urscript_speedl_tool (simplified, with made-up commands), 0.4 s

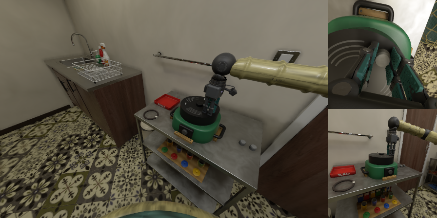R 242 352 463, 0 100 0, -71 0 -70, 27. Camera 530, 0 60 80, 100 0 0

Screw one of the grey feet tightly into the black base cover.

speedl(in_tool([0.000, 0.000, 0.000, 0.00, 0.00, 1.71]), a=5)
rq_move(255)
